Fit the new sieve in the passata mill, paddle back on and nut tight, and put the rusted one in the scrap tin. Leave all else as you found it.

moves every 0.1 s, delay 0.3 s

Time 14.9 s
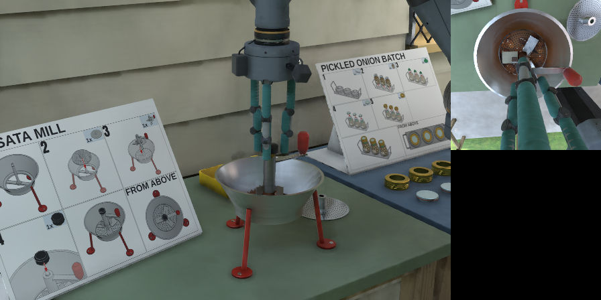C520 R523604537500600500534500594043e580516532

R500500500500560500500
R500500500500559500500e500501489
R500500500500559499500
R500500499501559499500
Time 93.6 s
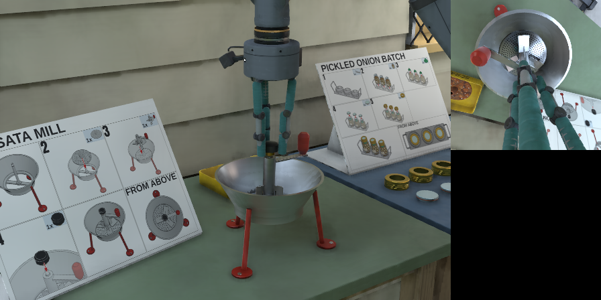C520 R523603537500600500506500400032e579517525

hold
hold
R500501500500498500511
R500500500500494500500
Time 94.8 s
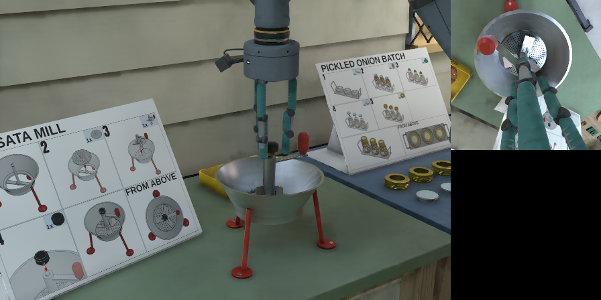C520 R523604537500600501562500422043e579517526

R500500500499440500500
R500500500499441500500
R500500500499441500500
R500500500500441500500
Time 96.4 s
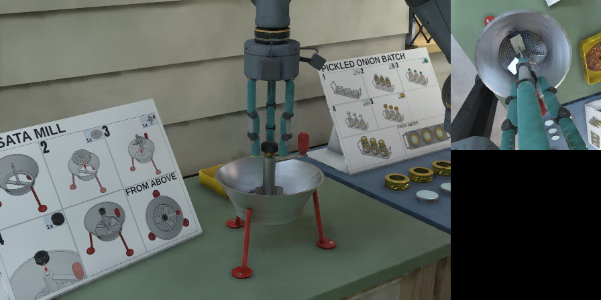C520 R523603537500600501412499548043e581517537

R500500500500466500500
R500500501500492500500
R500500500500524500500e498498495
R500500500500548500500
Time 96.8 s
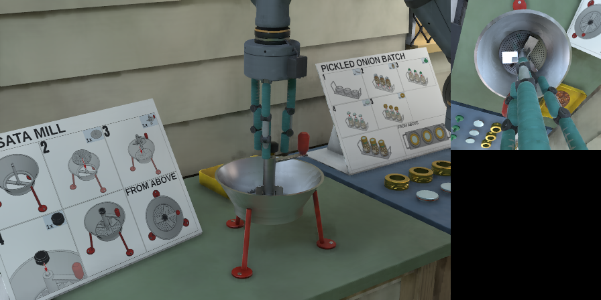C520 R523603537500600500405500469042e581518539

R500500500500559500500
R500500500499561500500
R500500500499561499500
R500500500499561500500
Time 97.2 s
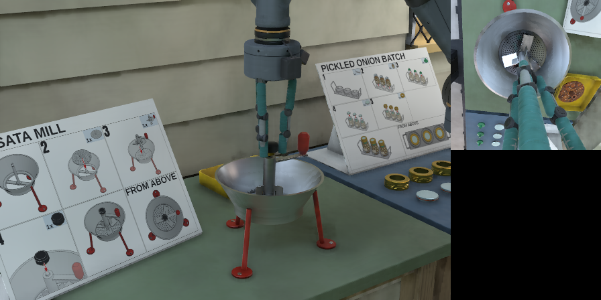C520 R523603537500600501401499510032e581517538

R500500500500560500500
R500500500499560500500
R500500500499560500500
R500500500500560500500
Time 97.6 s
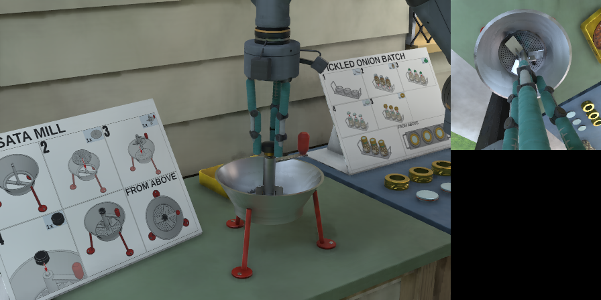C520 R523603537500600501447499585032e581517536

R500500500500560500500
R500500500499560500500
R500500500500561500500
R500500500500560500500
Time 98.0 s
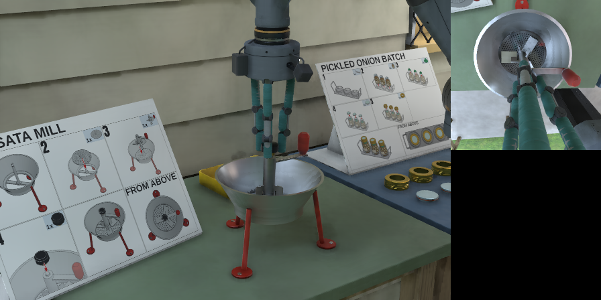C520 R523604537500600501531499595032e580516534

R500500500500561500500
R500500500500561500500
R500500500500560500500
R500500500500560500500e499501490
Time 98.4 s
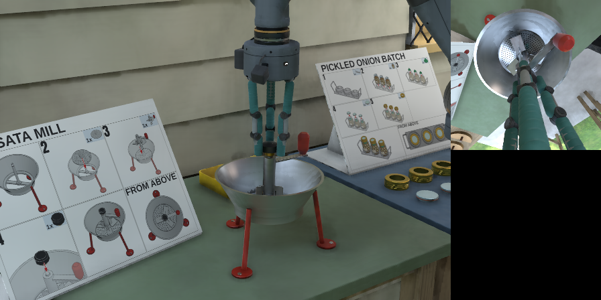C520 R523604537500600500594500535032e580516532

R500500500500560500500
R500500500500559500500
R500500500500560500500
R500500500500560500500
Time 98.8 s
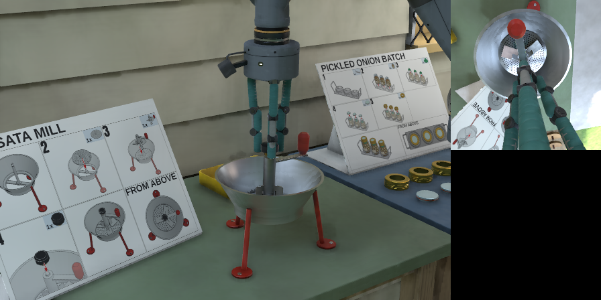C520 R523604537500600500579500439032e579517527

R500500500500561500500
R500500500500556500500
R500500500500535500500
R500500500500513500500
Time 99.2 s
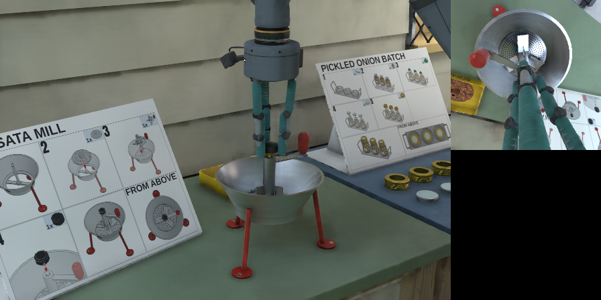C520 R523604537500600500513500401032e579517525

hold
hold
R500500500500499500511
R500500500500494500500
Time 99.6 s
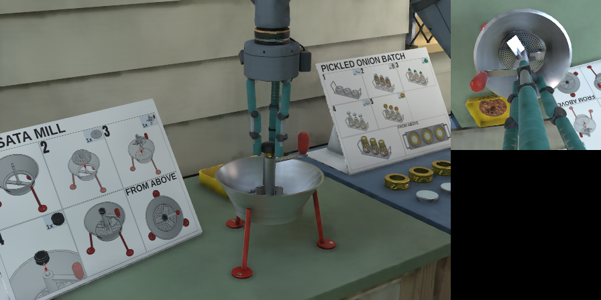C520 R523604537500600500471500404032e579518524

R500500500500474500500
R500500500500453500500
R500500500500442500500
R500500500500440500500
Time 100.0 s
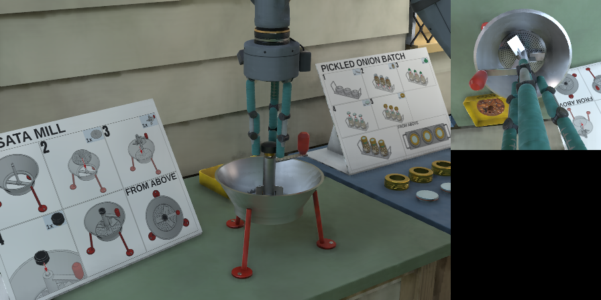C520 R523604537500600500487500401043e579517524

R500500500500440500500
R500500500499439500500
R500500500499440500500
R500500500499440500500
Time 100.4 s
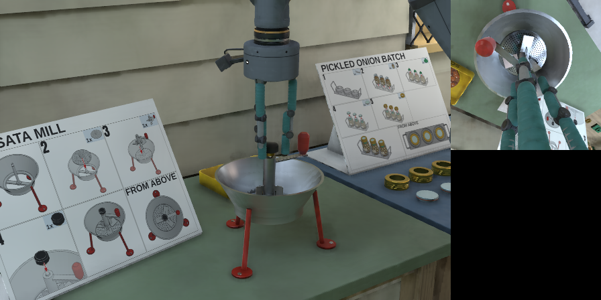C520 R523604537500600501558501419043e579517526

R500500500500440500500
R500500500500441501500
R500500500499440500500
R500499500499440500500
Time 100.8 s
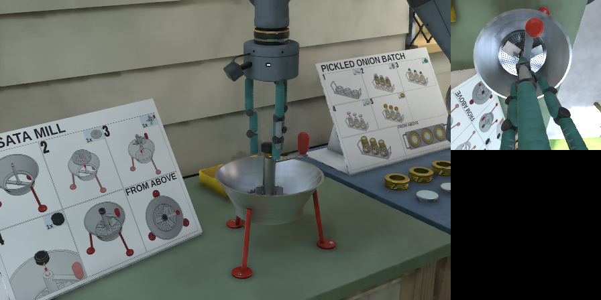C520 R523604537500600500600500495043e579517529

R499500500500440500500
R500500500500440500500
R500500500500440500500
R500500501499440500500
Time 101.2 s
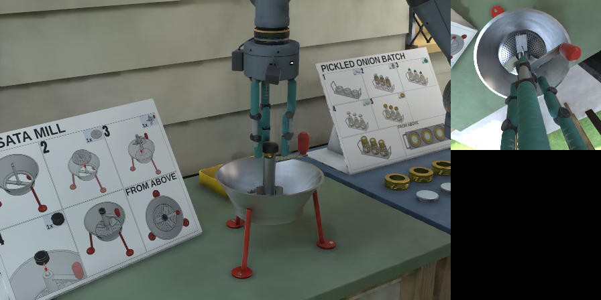C520 R523604537500600500567500574043e580516532

R500500501499440500500
R500500500500439500500
R500500499500440500500
R500500499500440500500
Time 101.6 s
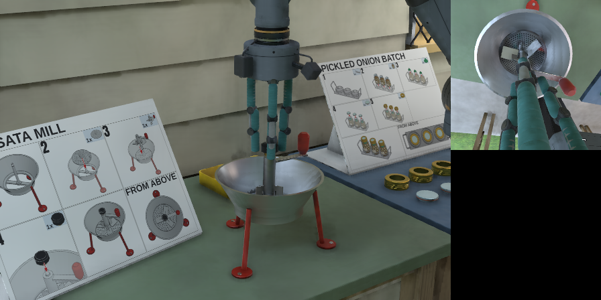C520 R523604537500600500484500599043e580517535

R500500500500440500500
R500500501500444500481
R500500501500466500500
R500500500500493500500
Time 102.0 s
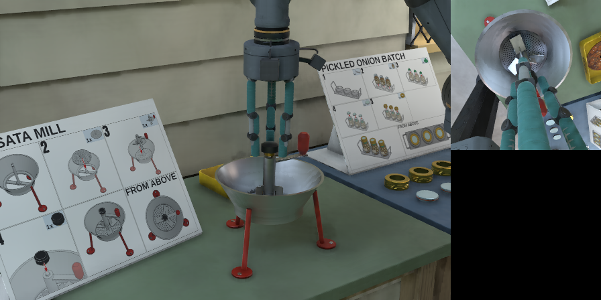C520 R523604537500600500413500549043e580518537

R500500500500524500500e499498495
R500500500500548500500
R500500500500559500500
R500500500500560500500
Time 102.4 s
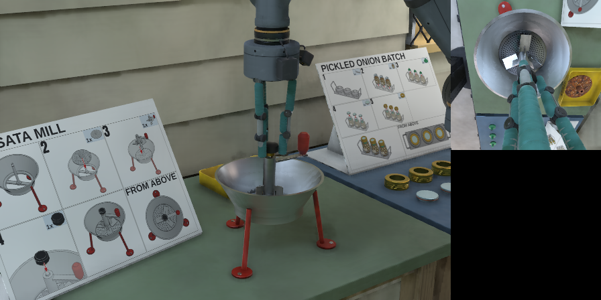C520 R523604537500600500401500516033e581518539

R500500500500560499500
R500500500500561500500
R500500500500560500490
R500500500499560500500
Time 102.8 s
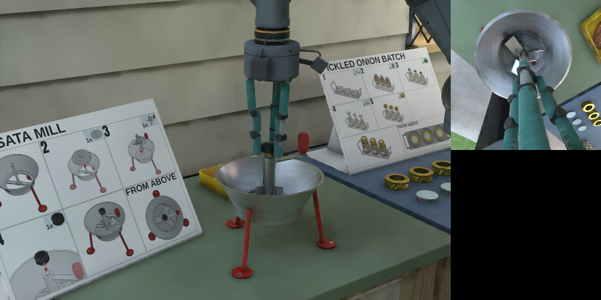C520 R523604537500600501457499590032e580517536

R500500499499561500500
R500500499499560500500
R500500499500560500500
R500500499499560500500
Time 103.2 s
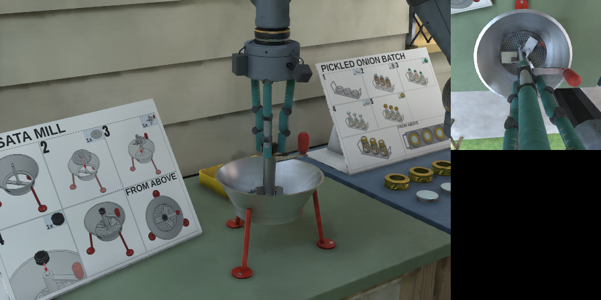C520 R523604537500600501544500590032e580517533

R500500499499560500500
R500500499500560500500
R500500499500561500500
R500500499499560500500
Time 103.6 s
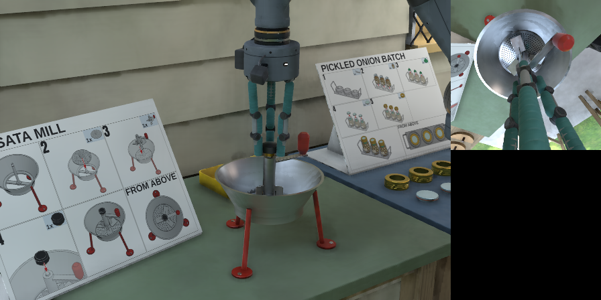C520 R523604537500600500597500523032e580516531

R500500500500560500500
R500500500500560500500
R500500500500561500500e499502490
R500500500500561500500
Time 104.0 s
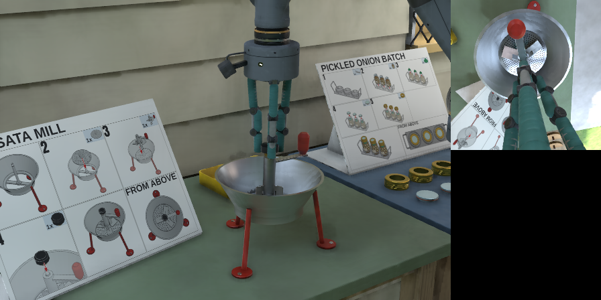C520 R523604537500600500585500448032e579516529

R500500500500560500500
R500500500500556500500
R500500500500536500500
R500500500500513500500
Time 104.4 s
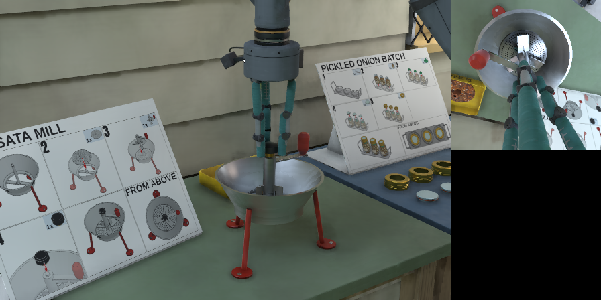C520 R523604537500600500501500400032e579517525

hold
hold
R500500500500499500511
R500500500500494500500
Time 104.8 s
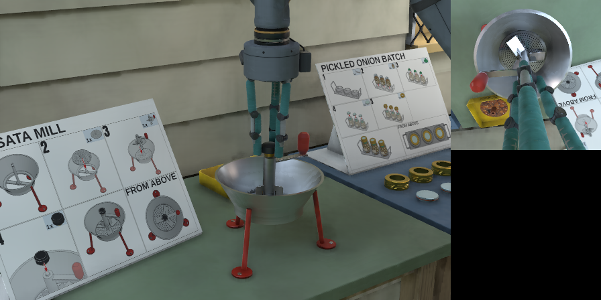C520 R523604537500600500469500405032e579518524

R500500500500474500500
R500500500500453500500
R500500500500442500500
R500500500500440500500
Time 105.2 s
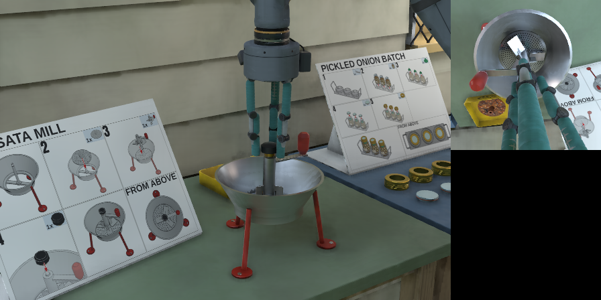C520 R523604537500600500478500403043e579518524

R500500500499440500500
R500500500499439500500
R500500501499440500500
R500500500500441501500
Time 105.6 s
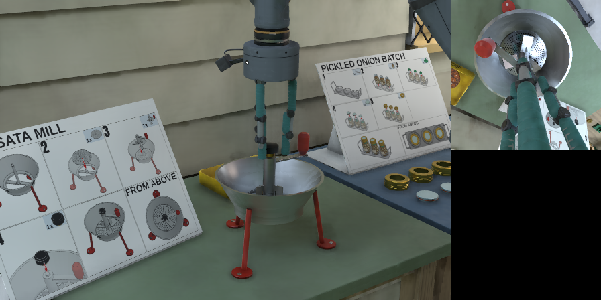C520 R523604537500600501567500426043e579517527

R500500500500441501500
R500500500500440500500
R500500500499440500500
R500500500499440500500
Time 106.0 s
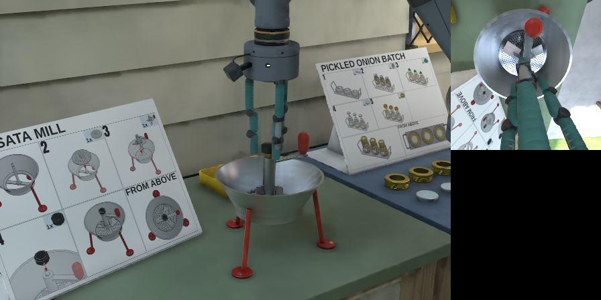C520 R523604537500600501600500493043e580516529

R500500500500440500500
R500500500500440500500
R500500500500440500500
R500500501500440500500
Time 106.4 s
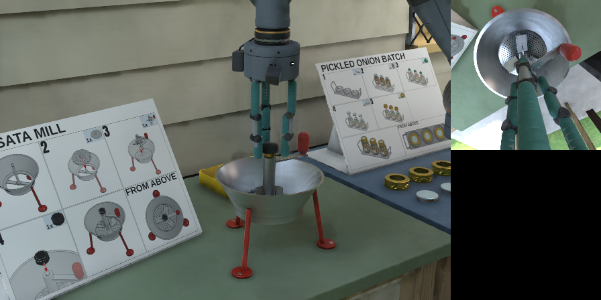C520 R523604537500600500568500574043e580516532

R500500500500440500500
R500500500500440500500
R500500500500441500500
R500500500500441500500
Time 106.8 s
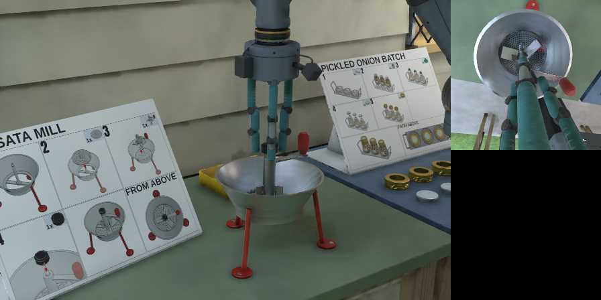C520 R523604537500600501484499599043e580517535

R500500500500440499500
R500500500500444499481
R500500500499466500500
R499500500499493500500
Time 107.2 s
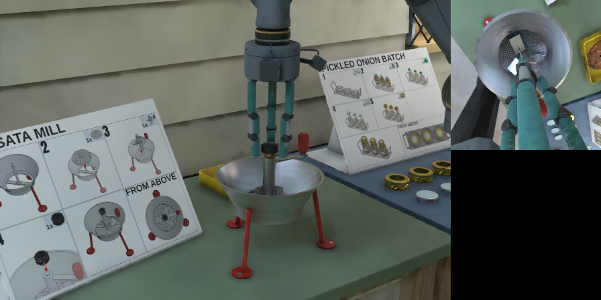C520 R523604537499600501414499550043e581517537

R500500500500524500500
R500500500500548500500
R500500500500558500500e500497492
R500500500500561500500
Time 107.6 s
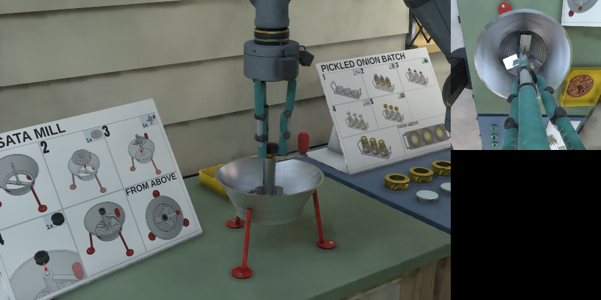C520 R523604537500600500402500518033e580518539

R500500500500561500500
R500500500500560499500
R500500500500560499500
R500500500500560500500
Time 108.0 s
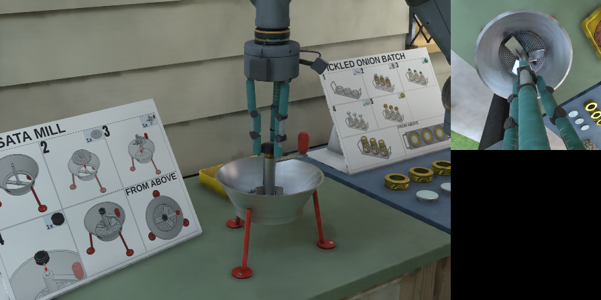C520 R523604537500600500448500586032e580517536

R500500500500561499490
R500500500500561499500
R500500500500559500500
R500500500500560500500
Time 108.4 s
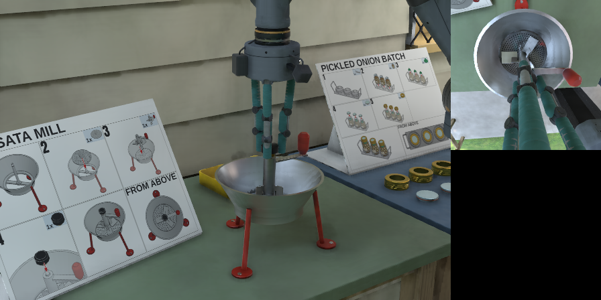C520 R523604537500600500535500594032e580517534

R500500500500560499500
R500500500500560500500
R500500500500560500500
R500500500499560499500
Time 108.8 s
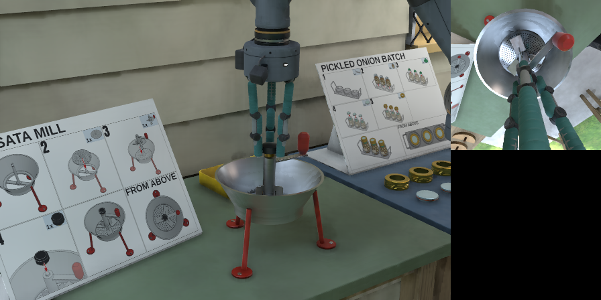C520 R523604537500600500595500532032e580516531

R500500500499561500500
R500500500500560500500
R500500500499560500500
R500500500499560500500
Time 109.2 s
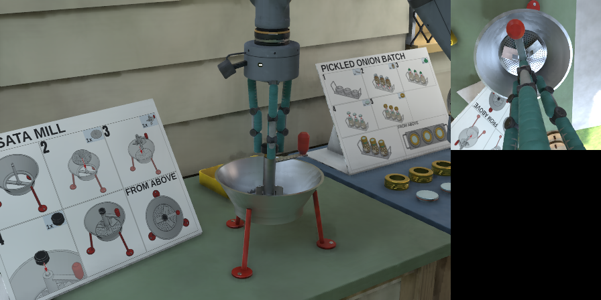C520 R523604537500600500584500446032e579517529

R500500500499560500500
R500500500500556500500
R500500500500536500500
hold
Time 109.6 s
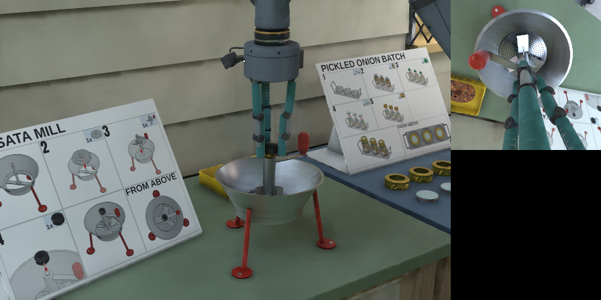C520 R523604537500600500511501401032e579517526

R500500500499502500500
hold
hold
R500500500500499500511
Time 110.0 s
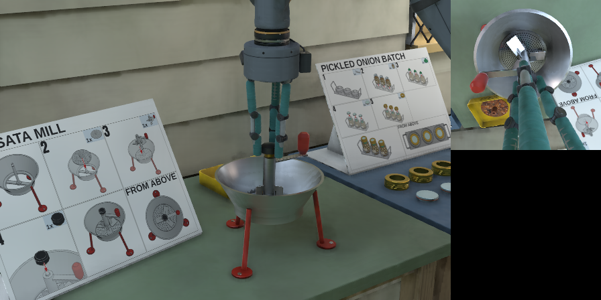C520 R523604537500600500469500405032e579518524

R500500500500495500500
R500500499499474500500
R500500500499453500500
R500500500500442500500
R500500500500440500500
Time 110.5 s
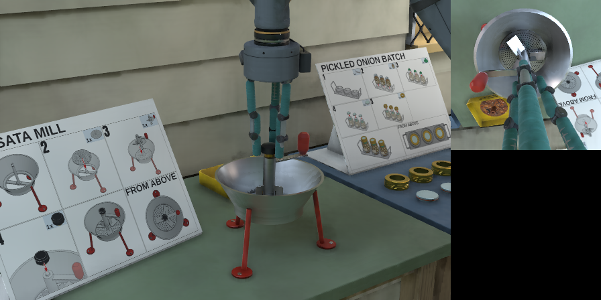C520 R523604537500600501471501404037e579518524

R500500500500441500500
R500500500499440500500
R500500500499440500500
R500500500499441500500
